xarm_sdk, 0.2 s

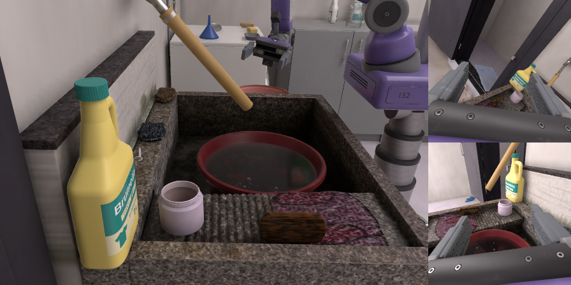R 117 -514 380, 92 -38 -7, -37 -92 15, 94. L 467 -59 589, 66 -75 -7, -69 -64 33, 94. Camera 1087 -647 612, -89 1 -45, -1 100 2
right.set_servo_cartesian([117.3, -514.0, 379.9, 115.1, -80.5, 42.8])
right.set_gripper_position(850)
left.set_servo_cartesian([467.4, -59.0, 589.2, 101.9, -70.1, 30.1])
left.set_gripper_position(850)

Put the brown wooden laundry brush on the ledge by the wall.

pass
